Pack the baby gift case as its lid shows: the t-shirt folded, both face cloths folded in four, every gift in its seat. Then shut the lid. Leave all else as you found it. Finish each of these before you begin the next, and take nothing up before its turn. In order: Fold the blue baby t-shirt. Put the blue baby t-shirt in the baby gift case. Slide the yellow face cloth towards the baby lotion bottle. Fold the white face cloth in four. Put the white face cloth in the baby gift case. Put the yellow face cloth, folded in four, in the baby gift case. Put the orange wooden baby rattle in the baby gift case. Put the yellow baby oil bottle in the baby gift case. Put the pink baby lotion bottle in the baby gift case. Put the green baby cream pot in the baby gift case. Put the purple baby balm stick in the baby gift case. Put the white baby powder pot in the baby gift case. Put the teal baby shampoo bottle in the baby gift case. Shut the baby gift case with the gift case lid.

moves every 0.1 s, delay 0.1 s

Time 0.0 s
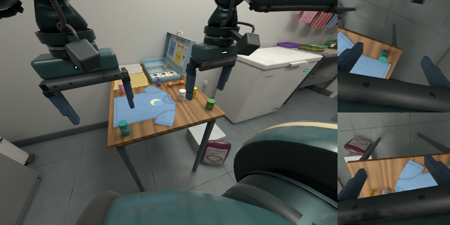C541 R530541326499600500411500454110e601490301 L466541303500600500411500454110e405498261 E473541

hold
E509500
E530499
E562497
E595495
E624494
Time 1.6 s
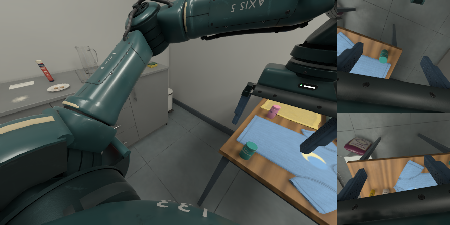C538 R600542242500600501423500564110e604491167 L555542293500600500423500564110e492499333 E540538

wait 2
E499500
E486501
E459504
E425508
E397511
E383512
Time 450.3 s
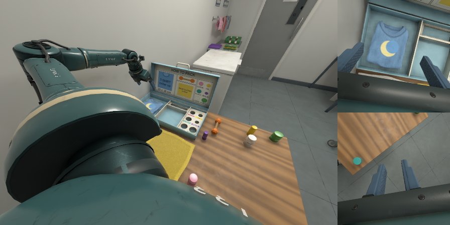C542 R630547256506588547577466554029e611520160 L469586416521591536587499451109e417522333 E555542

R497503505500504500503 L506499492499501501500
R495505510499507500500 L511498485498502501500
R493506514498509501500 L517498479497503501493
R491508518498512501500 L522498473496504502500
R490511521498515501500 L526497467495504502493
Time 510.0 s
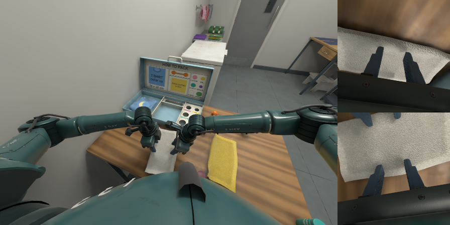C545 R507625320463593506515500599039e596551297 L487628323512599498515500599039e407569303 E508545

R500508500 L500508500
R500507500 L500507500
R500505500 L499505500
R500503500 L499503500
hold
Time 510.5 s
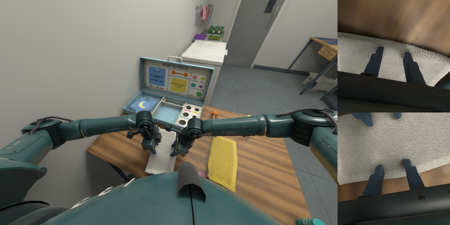C545 R506630320463593506515500599039e595553297 L487632323512599499515500599039e408570303 E508545

hold
hold
R500501500 L500501500
R499502500 L500503500
R499503500
R499503501 L500503500
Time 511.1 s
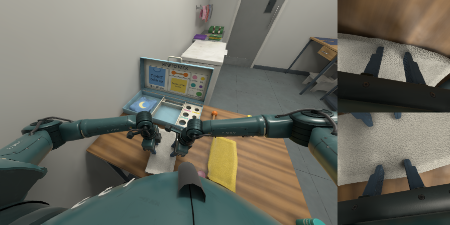C545 R506630320463593506515500599039e594554297 L487633323512599499515500599039e408571303 E508545

R499504501 L500503500
R498504500 L500503500
R499504500 L500503500
L500504500
R499503500500499500493 L500504500500500500493
hold
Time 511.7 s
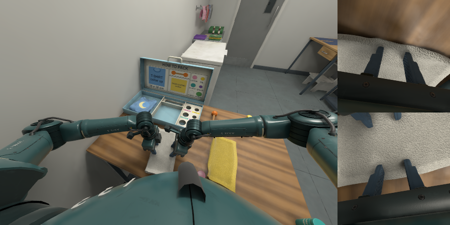C545 R506631320463593506515500599039e594554298 L487633323512599499515499599039e408571303 E508545

hold
R500504499
R500504499499500500492 L500503500499500500492
hold
R501504500500500499497 L500504500
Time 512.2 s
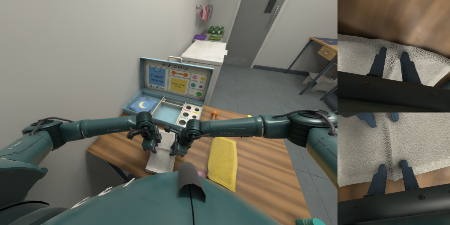C545 R505631320463593506515500599024e594554298 L487633323512599499515500599025e408571303 E508545

hold
R500504499499500500494 L500504500500500500490
hold
R501505500
hold
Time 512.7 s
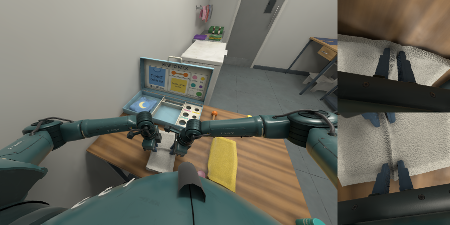C545 R505631320462593506515500599016e594555298 L487633323512599499515500599016e408571303 E508545

R501504499500500499493 L500503500500500500493
hold
R500505499 L500504499
hold
R500504499499500500495 L500504499499500500495
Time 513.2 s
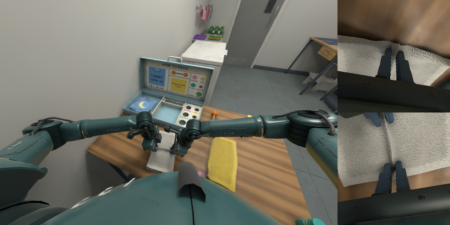C545 R505631320463593506515499599009e594554298 L487633323512599499514499599011e408571303 E508545

R500504499499500500495
R501505500
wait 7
R501502500 L499502499
R500500500 L499500499
R500496500500500499490 L499495499
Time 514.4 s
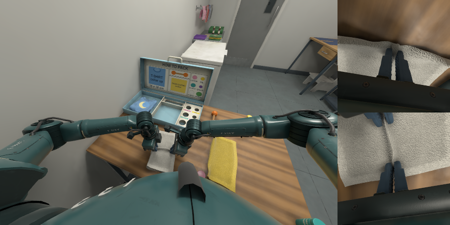C545 R505631320462593506515500599005e594554298 L487633323512599499514500599009e408571303 E508545

R500490500 L500490499
R500486500500500500500 L500486500
R501483500 L500484500
R500482500 L500483500
R500483500 L500482501
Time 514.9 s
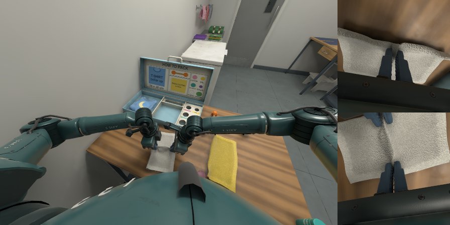C545 R505626320463593506515500599004e595551298 L487627323512599498514500599008e407569303 E508545

R500483501 L500482500
R500483500 L500483500
R500484500 L500485500
R500487500 L500488500
R500491500 L500491500
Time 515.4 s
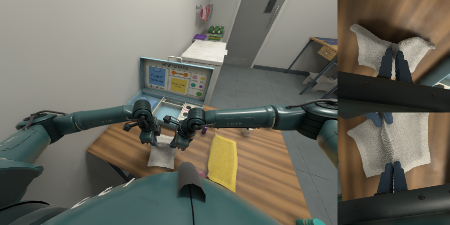C545 R505616320463593506515500599004e596547298 L487618323512599498514500599008e407566305 E508545

R500495501 L500494500
R500497501
hold
hold
hold
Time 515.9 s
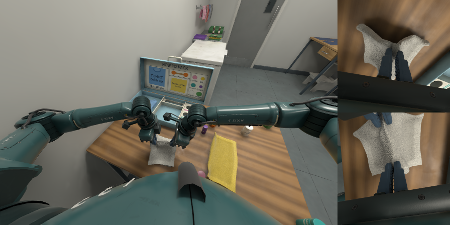C545 R505613320463593505515500599004e596545298 L487615323512599498514500599008e407565305 E508545

hold
R500499500 L500498500
R500496500 L500496500
R500492500 L500492500
R500490500 L500490500
R501487501 L500486501501500500500
R501483501501500500500 L501484501
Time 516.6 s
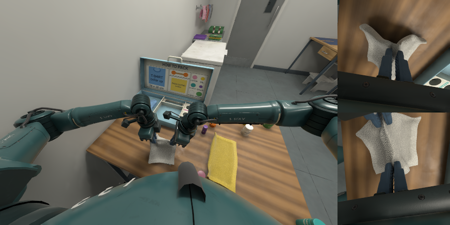C545 R505611320463593506515500599004e597544298 L487612323512599498515500599008e407564306 E508545

R500480502 L501481502
R501479504501501500500 L501479503501500500500
R501479506e502486500 L501478506501501500500
R501479508501501500500e499485501 L501479508501502499500
R501479511502502499500 L501479512502502499500
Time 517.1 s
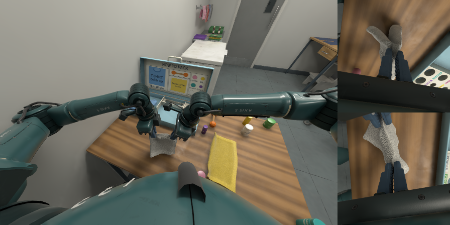C545 R506600322463593507515498599004e598538298 L487602324512599500515498599008e408560308 E508545

R501480513502502499500 L501481514502502500500
R502482516502503500500 L502482517502502500500
R502484519503503500500 L501484520502503500500
R500487520503504499500 L500486523503503499500
R499489522503504499500 L499489525503504499500
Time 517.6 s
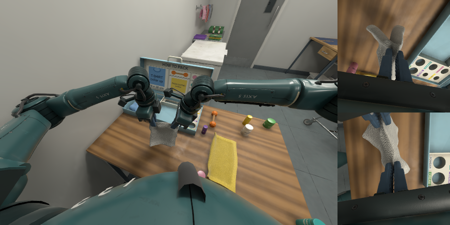C545 R507590329464593512519495598004e597532298 L488592332513599503519495598008e410555311 E508545

R498491524503504499500 L498492526503504499500
R498494525503504499500 L498494527503504500500
R497496525503504499500 L497495528503504500500
R497498525503504499500 L497497528503504499500
R497499525503504500500 L497499527503504499500
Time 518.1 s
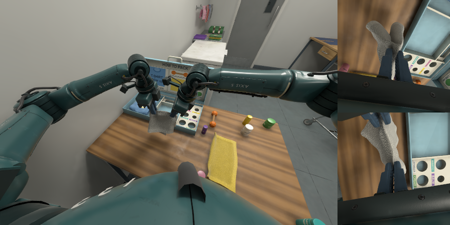C545 R505586342467592519526490596004e592530301 L487588347514599507526490596008e412552313 E508545

R497499524503504500500 L497499526503503500500
R497500522503504499500 L497499524502503500500
R498501521502503499500 L497500523502503499500
R498501520502503499500 L498501522502503499500
R498501519502503500500 L498501521502503500500
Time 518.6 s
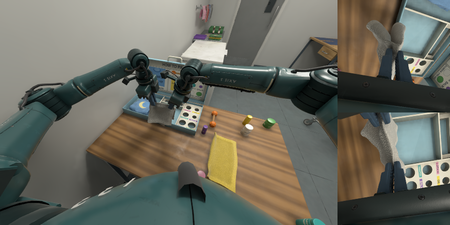C545 R503586354469592525532485594004e586531303 L486587360516598510532485594008e415550315 E508545

R498501517501503500500 L498501518501503500500
R499501515501502499500 L498501516501502499500
R499500512501502499500 L498501514
R499501510 L498500511501501500500
R499500507501501500500 L499500507
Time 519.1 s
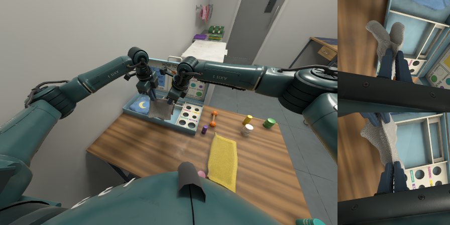C545 R502586363471592528536483592004e580532305 L485588370518598511535483592008e418550316 E508545

R500500505501501500500 L500500505501501500500
hold
hold
hold
hold
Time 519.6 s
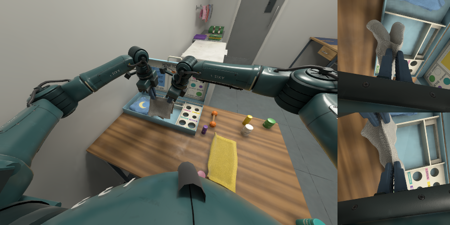C545 R502586365471591529537483591004e579532305 L485588372518598512536483592008e419549317 E508545

hold
hold
hold
hold
hold
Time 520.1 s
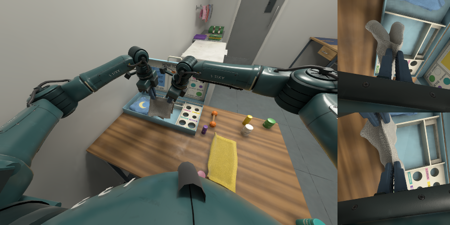C545 R502586365471591529537483591004e579532305 L485588372518598512536482592008e419549317 E508545

hold
hold
hold
hold
hold
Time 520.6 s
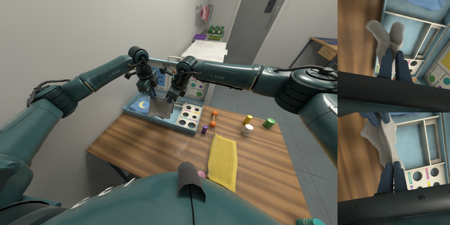C545 R502586365471591529537483591004e579532305 L485588372518598512536483592008e419549317 E508545

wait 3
R501500502 L500501501
R503501503 L502501503
R504502505499501500500 L504501506499501501500
R506502508 L505501508
R507502510499500500500 L506502510499500501500
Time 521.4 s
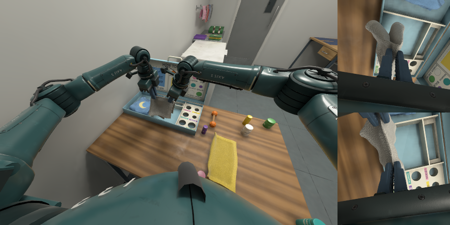C545 R503587367471591528537484591004e579533305 L486588374517598511537484592008e421549318 E508545

R508503511498500501500 L507503512499500501500
R508506512 L507505512498501501500
R507508511498500501500 L506508511
R506510508 L504510508498500501500
R505511506498501500500 L503512506498500501500
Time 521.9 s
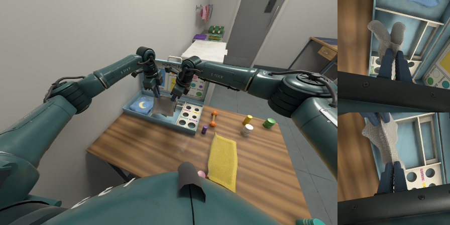C545 R507589373469592525537487592004e577535306 L489591380516598508537487592008e429548320 E508545

R504513504498501500500 L502513504498500501500
R502514502498500501500 L500514502498500501500
R500514500498500501500 L499514500498500501500
R500513498498501500500 L499513499499500501500
R499511496498501500500 L498511497499500501500
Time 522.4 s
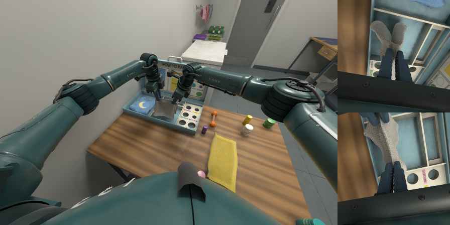C545 R508596374468592522537491593004e575540306 L490598381515599504537491592008e434550321 E508545

R499509495498500501500 L498509495498500501500
R498507493498500501500 L497507494498500501500
R497506492 L496506492498500501500
R496504490498500500500 L495503490498500501500
R496502489498500501500 L495502489
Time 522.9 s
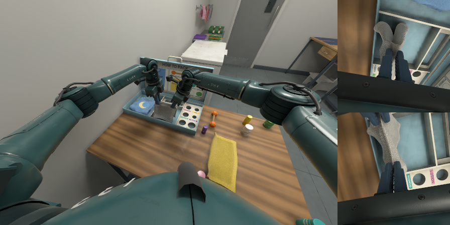C545 R506601371467593519537494593004e576542306 L489603378513599501537494593008e433552320 E508545

R496501489498501501500 L495501489498500501500
R496501489498501501500 L495501489
R496500490498500501500 L496501490498501501500
R497500490498500501500 L496501490498501501500
R497501491498500500500 L496501491498500501500
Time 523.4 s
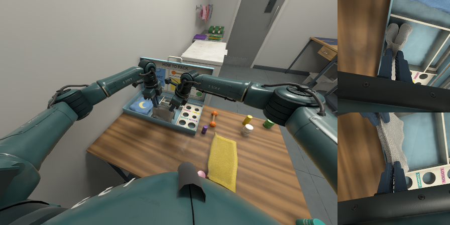C545 R504601365466593516538498593004e578543305 L487603372512599498538498593008e428554319 E508545

R497501493498500500500 L497501493
R498500495 L497500495499500501500
R499500497 L498500497
hold
R500500499
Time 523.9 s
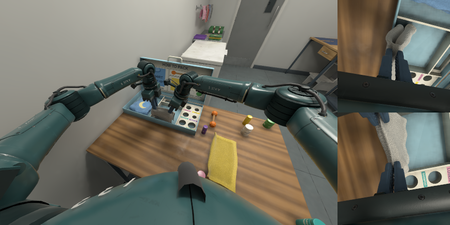C545 R503602362466593514538500593004e578543305 L485603369511599496537499593008e426554318 E508545

hold
hold
hold
hold
hold
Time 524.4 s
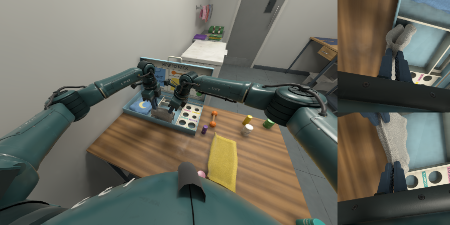C545 R503602362466593514537500593004e579543305 L485603369511599496537500593008e426554318 E508545

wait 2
R501501501 L500501500
R501502501 L500503501
R501504502 L500505503
R502506504 L501506504500500500500
R503507507501500500500 L502507507501500499500
R504507509502500499500 L503507509502500499500
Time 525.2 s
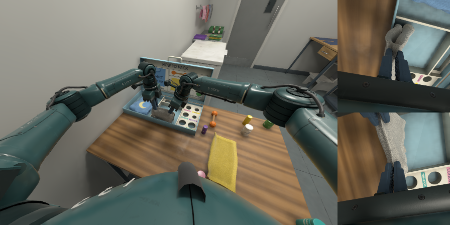C545 R503603363466593514537500593004e578544305 L486605370511599496537499593008e427555318 E508545

R505507511503500498500 L504507511503500499500
R506507512503500498500 L504507512504500499500
R506507512503500499500 L505507513504500499500
R506508513504500499500 L505507514504500499500
R507508514504500498500 L505507514504500499500
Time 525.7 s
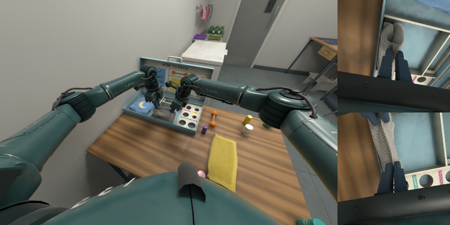C545 R506607369467593519537494593004e576546305 L488609376514599501537494593008e431556319 E508545

R507508514504500498500 L505508514504500498500
R506508513504500498500 L504508514504500498500
R506509513504500498500 L504508514504500499500
R506510512504500498500 L504509513504500499500
R506510512504501498500 L504510512504500499500
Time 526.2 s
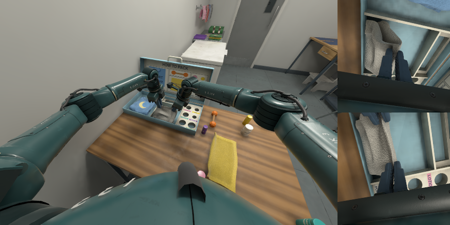C545 R508611376470592525536487592004e573548306 L491613383516598508537487592008e436557319 E508545

R506510512504501498500 L504510512504500499500
R506511512503500498500 L504510512504500499500
R506511511503500499500 L503511512503499499500
R506511511503500499500 L503511512503500499500
R506510510504500498500 L503511511504500499500
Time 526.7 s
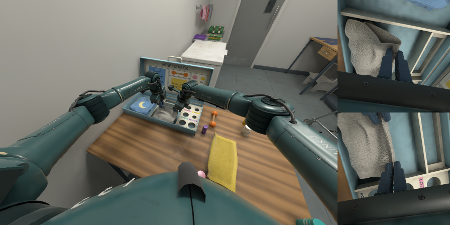C545 R511617383472591530536481591004e569551305 L494619389519597514536480591008e441559320 E508545

R505510509504500498500 L503511511504500499500
R505510509504500498500 L502510510504500499500
R506511509503501498500 L502510510504500499500
R505511509503501498500 L502510509503499499500
R505510508503500498500 L502509509503499499500
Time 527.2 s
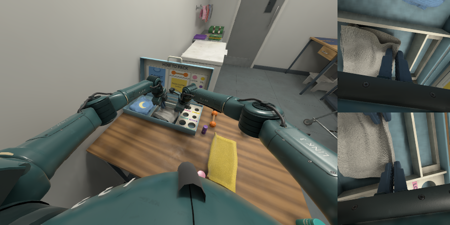C545 R513623388474590536536475590004e564555305 L496625394521596519536474589008e447560319 E508545

R505508507503500498500 L501507508503500499500
R504506506 L500506506503500500500
R503504504502500499500 L499505504
R502503502 L499503503
L499502502
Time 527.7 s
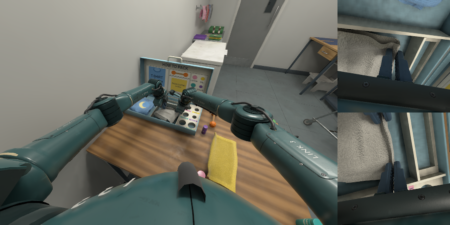C545 R514627391475589539535470589004e560558304 L497629398522595523536470588008e452561319 E508545

hold
R502500501
hold
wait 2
R502500501500500499510
R502500501500500499504
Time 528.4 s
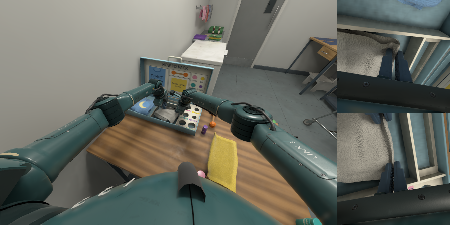C545 R514627391475588540535470589004e560558304 L497629398522595523536470588008e453561319 E508545

L498501501501500500503
R500500500501501500497
R500500500501501500509 L499502500500500499504
R501500501 L500501501
R500499502 L500500501500499500500
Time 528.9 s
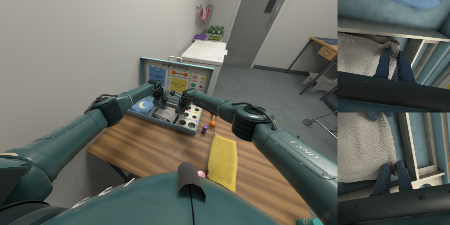C545 R515627391476588541536469588015e561558304 L497629398523594524535469588015e452561319 E508545

R500497502 L501497502
R501494502499500500503 L501494502
R501490502 L501490502
R500487501499500500500 L501486501499500501504
R500483499498500501500 L501482499498500501500
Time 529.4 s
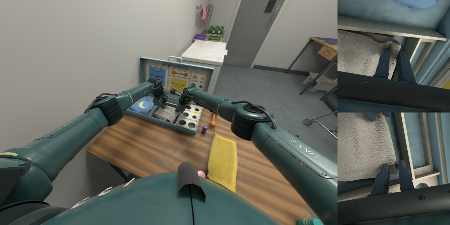C545 R515624392476589540536470588018e560556305 L497627399522594524535469589016e452560319 E508545

R500480497498500501504 L501480496498500501500
R500478493497500501500 L499479493497500501500
R499477491497500501500 L499477491496500501505
R498477489496500502500 L499476488496500501500
R498477486496500502505 L498477486496500501503
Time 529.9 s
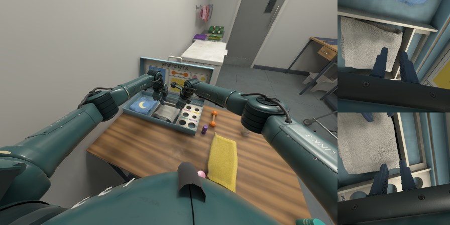C545 R515614390475590536536474590022e567550306 L497616396520596520535474590025e448556321 E508545

R497479484495500502500 L497480484496500502500
R497481482495500502500 L497482482495500502500
R496485483495500502500 L497485482495500502500
R497488485496500502503 L497487484496500501500
R497491489497500501500 L498491488497501501500
